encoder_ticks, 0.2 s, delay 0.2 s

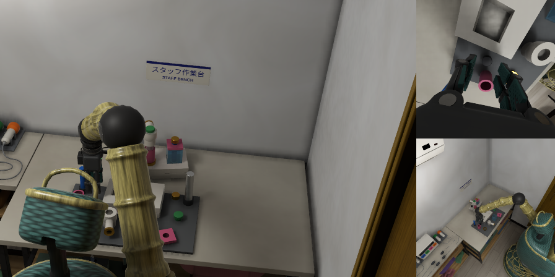R joints 149 -12 18 96 0 -50 109, 730 41 99, 1 0 -100, -100 -4 -1, 48. Torso joints 443. Camera -860 -258 1481, 81 -4 -59, 0 -100 7
3742,1913,2256,3143,2050,1475,3294,48,443

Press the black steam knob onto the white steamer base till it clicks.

3709,1900,2246,3164,2058,1530,3293,49,443
